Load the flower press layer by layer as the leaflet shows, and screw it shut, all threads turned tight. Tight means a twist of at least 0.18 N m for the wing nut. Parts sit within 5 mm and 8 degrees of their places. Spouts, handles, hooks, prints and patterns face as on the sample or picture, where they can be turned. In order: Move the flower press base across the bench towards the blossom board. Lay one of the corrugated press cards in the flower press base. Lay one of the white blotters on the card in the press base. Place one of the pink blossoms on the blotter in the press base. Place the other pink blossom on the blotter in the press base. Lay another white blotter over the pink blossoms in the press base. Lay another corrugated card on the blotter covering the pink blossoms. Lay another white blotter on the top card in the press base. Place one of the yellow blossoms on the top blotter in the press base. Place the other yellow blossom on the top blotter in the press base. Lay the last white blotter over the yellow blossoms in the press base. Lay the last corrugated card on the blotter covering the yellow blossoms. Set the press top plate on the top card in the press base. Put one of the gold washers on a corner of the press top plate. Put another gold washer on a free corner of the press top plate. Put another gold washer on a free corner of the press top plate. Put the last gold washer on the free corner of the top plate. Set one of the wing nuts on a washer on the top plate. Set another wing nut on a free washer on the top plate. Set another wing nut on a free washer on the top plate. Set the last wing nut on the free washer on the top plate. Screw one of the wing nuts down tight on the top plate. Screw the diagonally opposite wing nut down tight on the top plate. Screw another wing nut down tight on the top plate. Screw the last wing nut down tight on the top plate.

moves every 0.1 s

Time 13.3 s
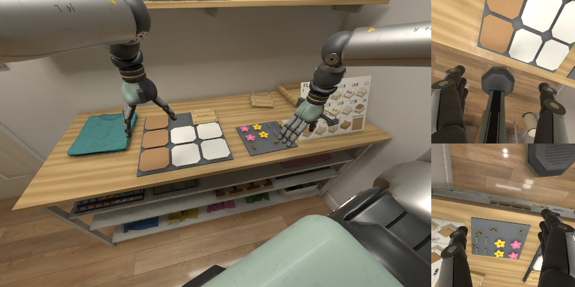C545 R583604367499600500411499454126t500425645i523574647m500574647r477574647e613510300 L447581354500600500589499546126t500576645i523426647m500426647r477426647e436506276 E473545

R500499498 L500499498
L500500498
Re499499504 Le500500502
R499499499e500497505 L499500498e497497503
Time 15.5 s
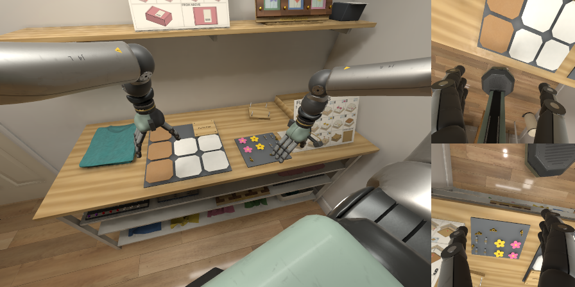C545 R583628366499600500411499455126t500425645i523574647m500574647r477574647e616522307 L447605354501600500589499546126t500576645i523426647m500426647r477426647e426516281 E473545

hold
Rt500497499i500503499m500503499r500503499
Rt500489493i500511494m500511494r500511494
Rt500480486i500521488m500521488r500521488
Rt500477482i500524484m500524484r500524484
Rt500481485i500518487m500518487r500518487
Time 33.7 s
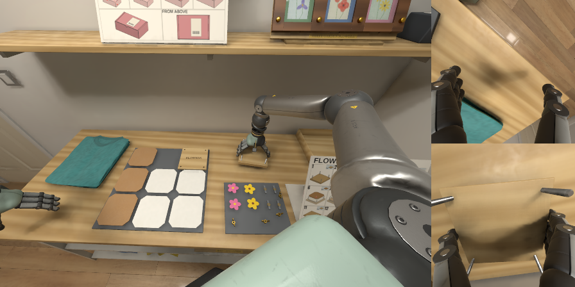C545 R550664392500600500402500519126t500413638i523578644m500579644r477579644e588557338 L328651305501600500416501446126t500581642i523420644m500420644r477420644e373557250 E473545

R454498470499493501500e485499507
R455498471500493501500e483498508
R456499473500494500500e479501508
R460501475500495500500e479503507
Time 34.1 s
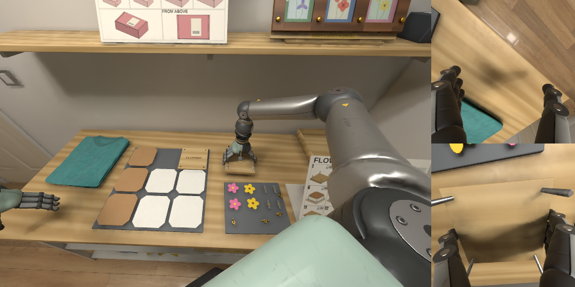C545 R530664380500600500400500509126t500413638i523578644m500579644r477579644e582557341 L328651305501600500416501446126t500581642i523420644m500420644r477420644e373557250 E473545

R469502480500495501500e481502507
R480502486e486504505
R491500493500498500500e492503502
R499499497500499500500t500517508m500490504r500489504e494501501 Le502499503
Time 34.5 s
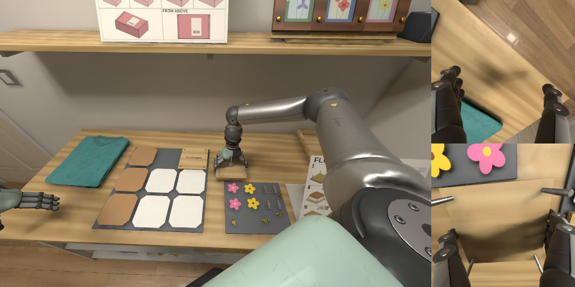C545 R520666374500600500400500505126t500413638i523578644m500579644r477579644e577558342 L328651305501600500416501446126t500581642i523420644m500420644r477420644e373557250 E473545

R501497500
hold
hold
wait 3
R501498500
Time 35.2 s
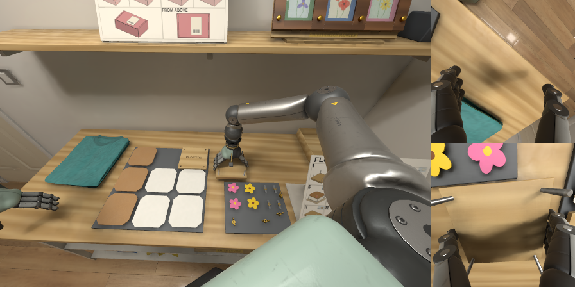C545 R520665374500600500400500504126t500413638i523578644m500578644r477578644e577557342 L328650305501600500416501446126t500581642i523420644m500420644r477420644e372555250 E473545

hold
hold
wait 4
R500499499
R499501499
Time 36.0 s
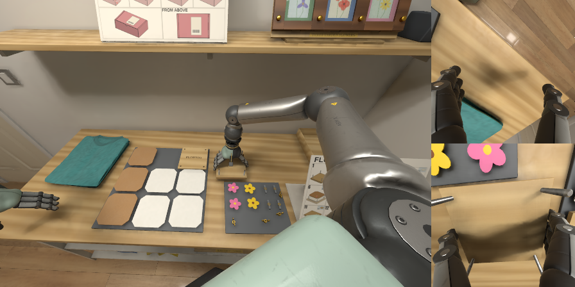C545 R520665374500600500400500504126t500413638i523578644m500578644r477578644e577557342 L328650305501600500416501446126t500581642i523420644m500420644r477420644e372555250 E473545

R498503500
R498504500
R498503500
R499503500499501500500
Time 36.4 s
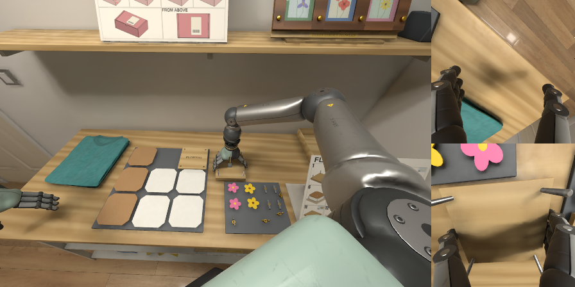C545 R519668374500600499400500504126t500413638i523578644m500578644r477578644e575559343 L328650305501600500416501446126t500581642i523420644m500420644r477420644e373555250 E473545

R499503499
R500503498500500500500t500516508
R500503499
R500504499
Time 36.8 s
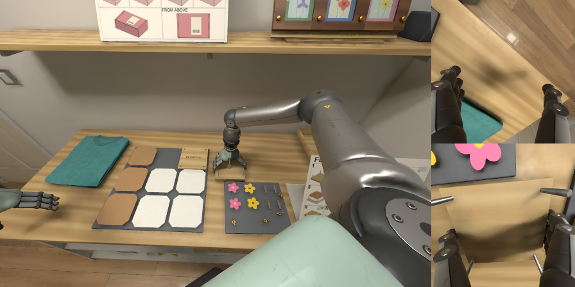C545 R519670374500600499400500504126t500412638i523578644m500578644r477578644e574560343 L328650305501600500416501446126t500581642i523420644m500420644r477420644e372555250 E473545

R500504499
R501503499
R501498499
hold
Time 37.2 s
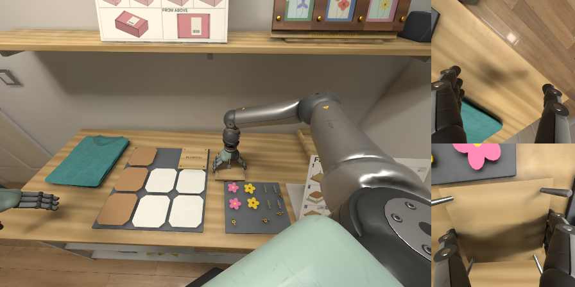C545 R519671374500600499400500504126t500412638i523578644m500578644r477578644e574561343 L328650305501600500416501446126t500581642i523420644m500420644r477420644e373556250 E473545

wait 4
Rt500513506i500493503m500493503r500492503
R500499499t500505502i500497501m500497501r500497501
Rt500499500i500501500m500501500r500501500
hold
R501499499t500499500i500501499m500501499r500501499
R501498499i500501499m500501499r500501499
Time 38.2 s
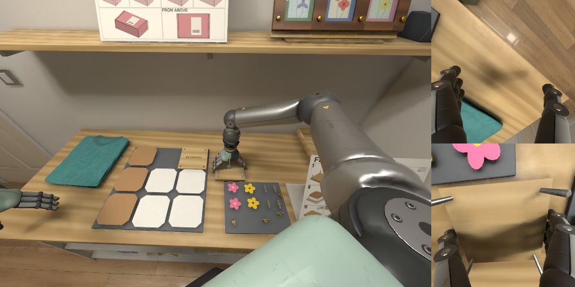C545 R518671374500600499400500504126t500409636i523579644m500579644r477579643e574561343 L328650305501600500416501446126t500581642i523420644m500420644r477420644e373555250 E473545

R501492499t500499498i500503498m500503498r500503498
R501484499t500496495i500508494m500508494r500508494
R501476499t500495495i500511493m500510493r500510493
R501472499t500497497i500509494m500509494
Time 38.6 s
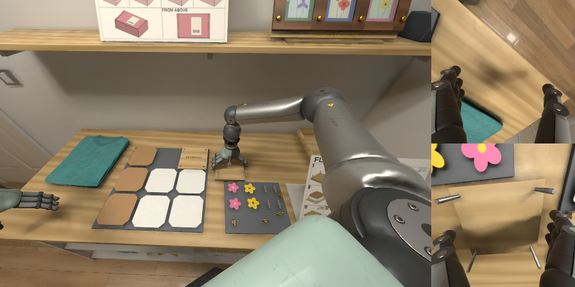C545 R519665374500600499400500505126t500407633i523586639m500586639r477586638e576558343 L328650305501600500416501446126t500581642i523420644m500420644r477420644e373556250 E473545

R500470499t500499500r500505497
R500471498
R500471495500498499500t500501501r500502499
R497472489500495499500e498480500
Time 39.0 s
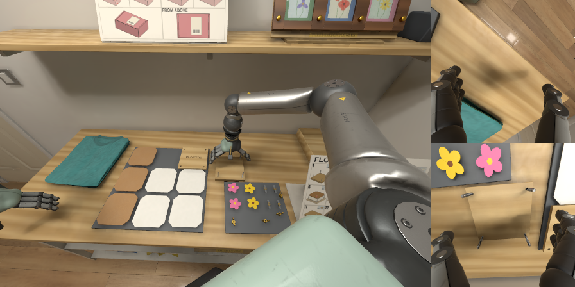C545 R518654374500600499400500504126t500406633i523591636m500591636r477590636e579552342 L328650305501600500416501446126t500581642i523420644m500420644r477420644e373556250 E473545

R490483472500486500500e497480500
R484494454500476500500e494489501
R480500443500470500500e491496502
R479501442500469500500e485498504
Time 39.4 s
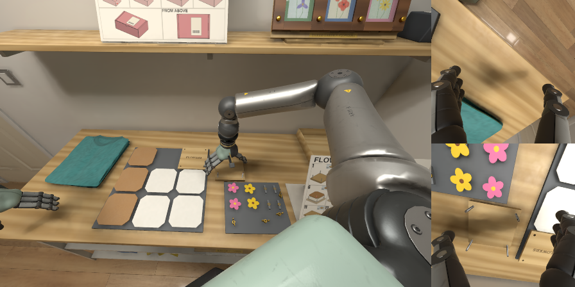C545 R511647356500600499404500472126t500407633i523591635m500591635r477591635e577546342 L328650305501600500416501446126t500581642i523420644m500420644r477420644e372555250 E473545

R480502442500470500500e479500505
R479501443500471500500
R481501447500473500500
R485500457500477500500
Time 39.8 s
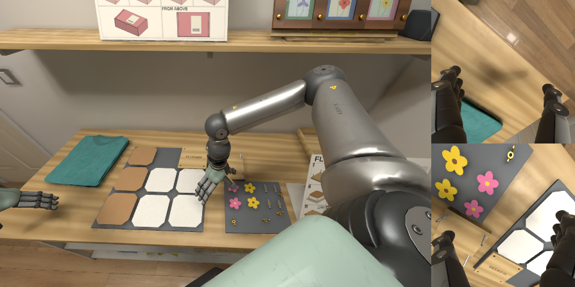C545 R503648334500600500423501437126t500407633i523591635m500591635r477591635e567545344 L328649305501600500416501446126t500581642i523420644m500420644r477420644e373555250 E473545

R490500469499484500500
R493500480499490500500
R497500490500495501500
hold
